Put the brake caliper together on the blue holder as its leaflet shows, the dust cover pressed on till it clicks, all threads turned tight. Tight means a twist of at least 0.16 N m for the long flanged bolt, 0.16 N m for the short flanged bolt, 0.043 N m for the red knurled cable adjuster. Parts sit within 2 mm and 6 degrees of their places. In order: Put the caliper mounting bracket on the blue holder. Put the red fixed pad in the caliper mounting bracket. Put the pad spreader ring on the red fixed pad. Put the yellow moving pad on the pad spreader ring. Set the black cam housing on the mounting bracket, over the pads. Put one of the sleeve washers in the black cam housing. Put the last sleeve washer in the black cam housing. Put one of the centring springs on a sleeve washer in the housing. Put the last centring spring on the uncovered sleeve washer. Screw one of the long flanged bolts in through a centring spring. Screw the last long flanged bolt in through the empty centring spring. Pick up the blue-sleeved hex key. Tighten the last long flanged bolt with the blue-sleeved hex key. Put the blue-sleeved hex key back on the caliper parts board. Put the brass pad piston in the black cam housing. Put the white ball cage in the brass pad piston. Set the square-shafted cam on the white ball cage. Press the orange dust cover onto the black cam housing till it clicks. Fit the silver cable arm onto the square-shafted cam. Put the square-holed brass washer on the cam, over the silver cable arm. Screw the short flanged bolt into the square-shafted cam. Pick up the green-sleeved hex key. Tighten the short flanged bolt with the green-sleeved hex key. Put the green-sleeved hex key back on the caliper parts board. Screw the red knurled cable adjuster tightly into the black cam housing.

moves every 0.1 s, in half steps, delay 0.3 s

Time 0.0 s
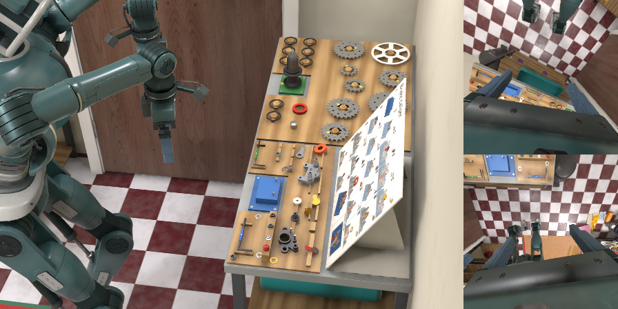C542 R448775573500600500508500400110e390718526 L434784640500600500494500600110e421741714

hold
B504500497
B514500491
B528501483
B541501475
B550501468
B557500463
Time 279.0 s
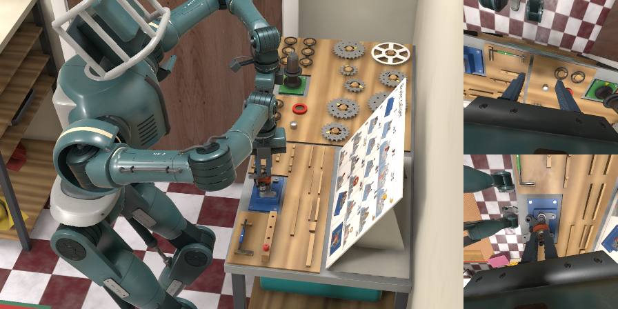C542 R500836611501600500600500505013e474766542 L505831670500600499519501598061e478781740

hold
R500486480500490500500 L495512472500500500460
R500476453500478500500 L490526443500500500460
R498482419500464500500 L483536416502500500460
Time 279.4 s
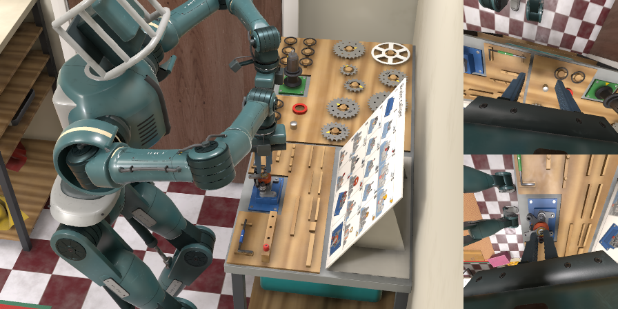C542 R500834611501600500600500505013e474765542 L505831670500600499519501598061e478781740

R494494396500454500500 L481542402500500500463
R494500385500448500500 L480546396
R494502383500446502500e437514418 L480544400e551512410
R494502385500448502500e434514428 L484536420
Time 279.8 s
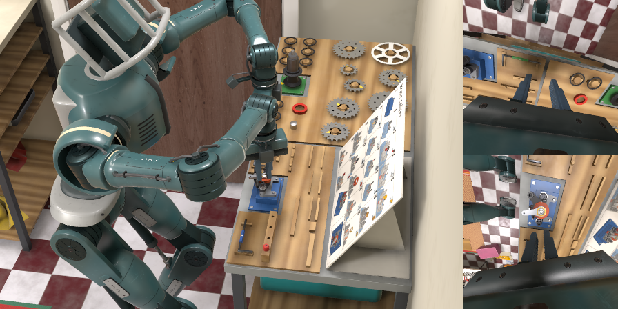C542 R500831598501600500597499526013e469765533 L502837656500600500519500598033e486782732

R494502385498448500500e431520433 L488526443
R492502386498446500500e428520440 L493514471
R495500391500448500500
R496500411500458500500
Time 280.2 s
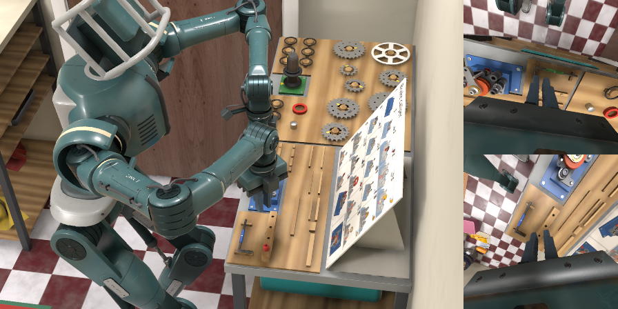C542 R499831573500600500579500561013e455768515 L498846636499600500519500598008e497785713

R497500436498470500500
R498500466498484500500
hold
hold
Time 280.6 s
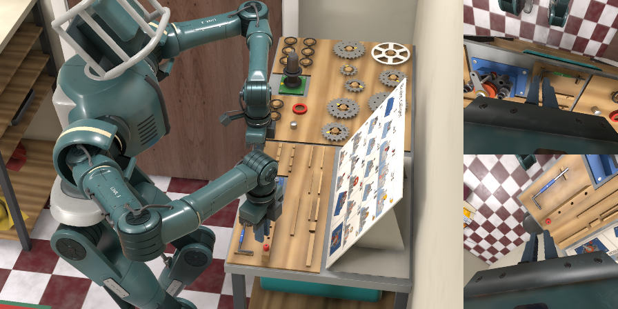C542 R498831551500600500553499584013e441773503 L498847634500600499519501598008e498786710

hold
hold
L500516500502500500500
L500530500
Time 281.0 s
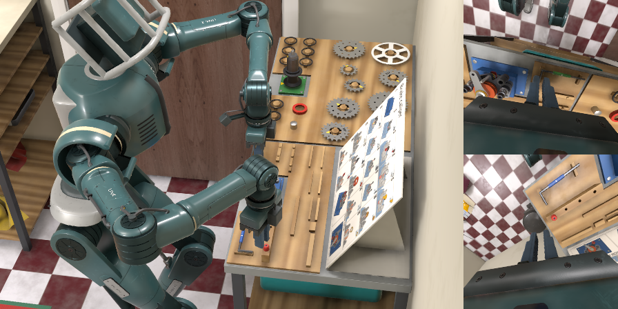C542 R498831548500600500550500587013e438774502 L498847634500600499519501598008e498786710

L500526500
L500516500
L500510500
L500506500500500498497
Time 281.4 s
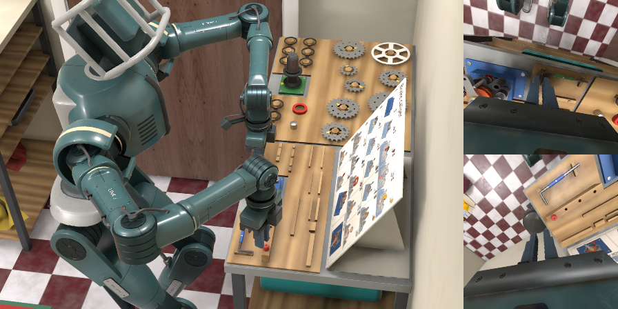C542 R498831548500600500550500587013e438774502 L498851634500600500519500598008e498788709

hold
L500502500500500500500
hold
L500500500
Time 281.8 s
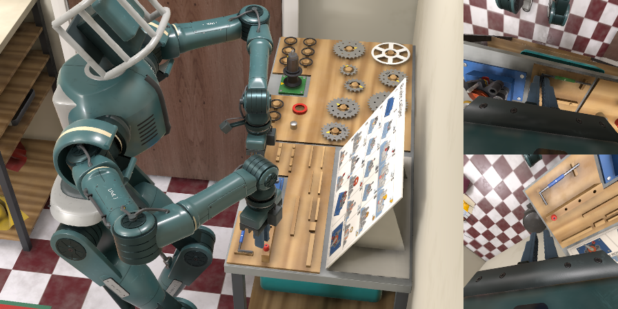C542 R498831549500600500550500587013e438774502 L498853634500600500519500598004e498789709

L500494500
L500484500500498500500
L502464502504486499500
L505448503508470499500
L507452505511446496500
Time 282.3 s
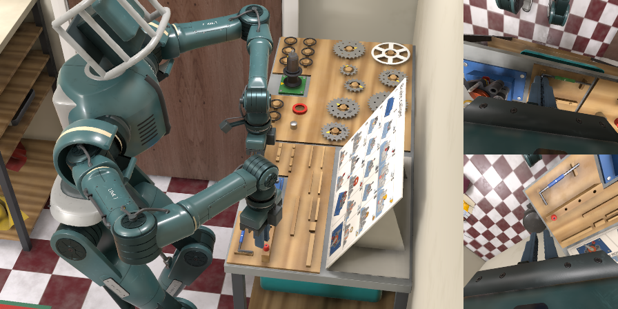C542 R498831549500600500550500587013e438774502 L498852634500600500519500598004e498789709

L507464507515424491500
L507476507516416489500
L508484509516414485500e505474471
L510488508517412481500e505474471
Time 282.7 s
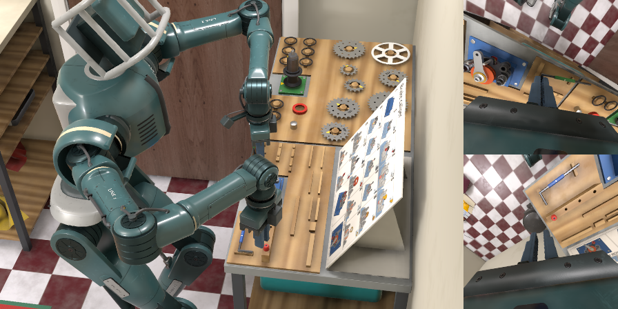C542 R498831549500600500550500587013e438774502 L499842635502600507487493599004e499784707

R500500500 L510490508516408477500e505478469
L508490511516406473500
L510490510517404469500e502474467
L510488508516404463500e497454462
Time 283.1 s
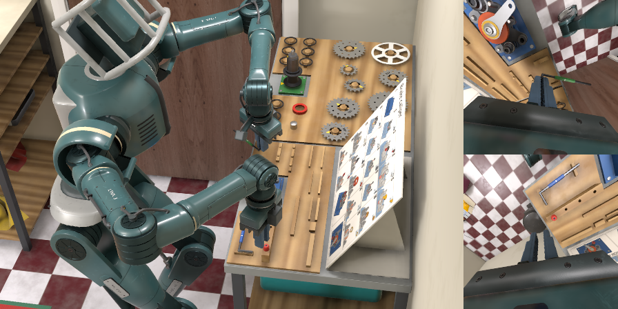C542 R498831549500600500550500587013e438774502 L501838637505598522428488568004e500778701

L510488508515406459500e495454462
L510488508512408455500e491450459
L510488510512410451500e489450459
L510486510511412447500
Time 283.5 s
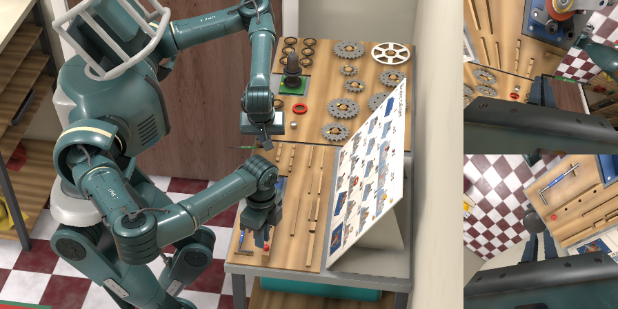C542 R498831549500600500550500587013e438774502 L503836639508592538400508502004e500771693

L510488508511414445500
L509492506510418443500e490478457
L509498503510426443500e482464446
L503516493507450458500e489482447
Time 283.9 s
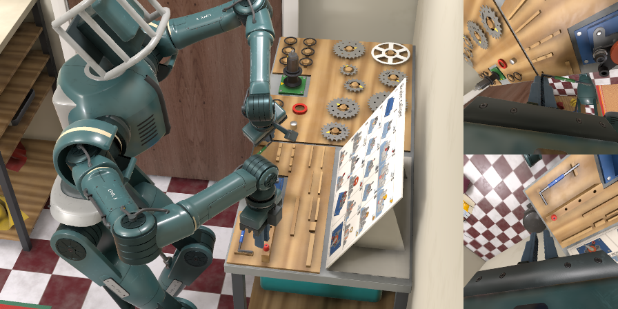C542 R498831549500600500550500587013e438774502 L505833641511585552431544443004e498762685

L500532488504474479500e499510460
L498532486501490492500
L498520486
L498506490498500500500
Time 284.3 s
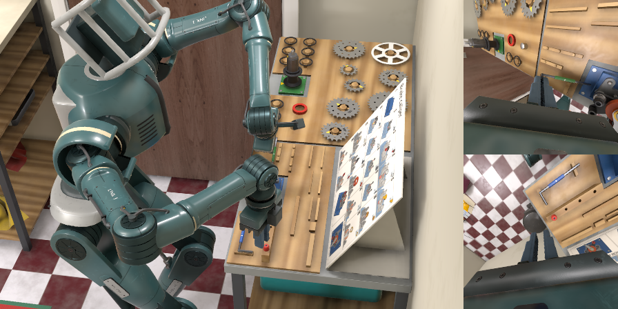C542 R498831548500600500550500587013e438774502 L506835641513577563482564425004e496757674

L499498492494500501500
L498492486486500502500
L497488480478502504500
L498484476473502507500
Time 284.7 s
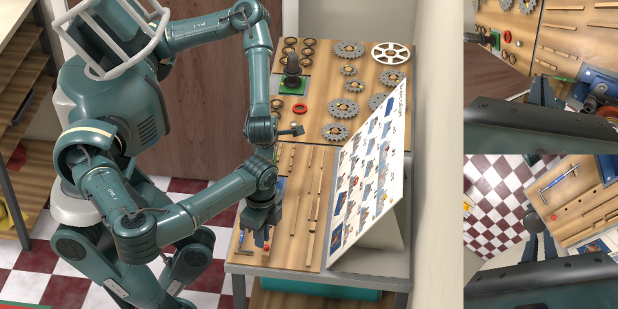C542 R498831549500600500550500587013e438774502 L506839639512577563486564424004e496760670

L497484470467500508500
L494486467463500507500
L493488463459502507500e505510554
L493492461459502509500e507518554
